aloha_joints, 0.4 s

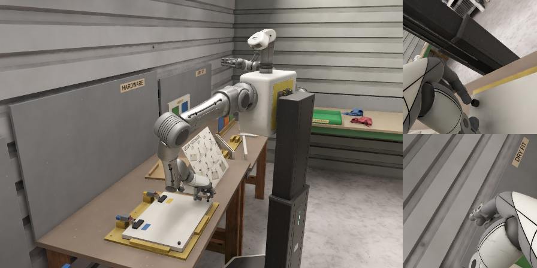R joints -2 66 35 122 -108 37 -75, 535 -383 621, 62 77 11, 78 -62 -4, 104, tips 9 -10 133, 25 112 135, 7 113 135, -11 113 131. L joints 1 87 -68 114 -58 41 27, 172 324 45, 14 -29 -95, 69 72 -12, 11, tips 17 -31 122, 18 -71 123, 7 -47 80, -11 -43 71. Torso joints 899. Base. Camera -648 1398 809, 59 -75 -31, -79 -61 0
[0.014, 1.517, -1.185, 1.988, -1.011, 0.719, 0.465, 0.11, 0.017, -0.031, 0.122, 0.018, -0.071, 0.123, 0.007, -0.047, 0.080, -0.011, -0.043, 0.071, -0.036, 1.156, 0.618, 2.130, -1.884, 0.639, -1.303, 1.00, 0.009, -0.010, 0.133, 0.025, 0.112, 0.135, 0.007, 0.113, 0.135, -0.011, 0.113, 0.131, 0.899, 0.000, 0.000, 0.000]

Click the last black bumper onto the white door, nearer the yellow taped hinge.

[0.014, 1.497, -1.190, 1.966, -1.016, 0.720, 0.461, 0.11, 0.017, -0.031, 0.122, 0.017, -0.070, 0.124, 0.007, -0.047, 0.080, -0.011, -0.043, 0.071, -0.033, 1.157, 0.615, 2.130, -1.888, 0.640, -1.299, 1.00, 0.009, -0.010, 0.133, 0.025, 0.112, 0.135, 0.007, 0.113, 0.135, -0.011, 0.113, 0.131, 0.899, 0.000, 0.000, 0.000]
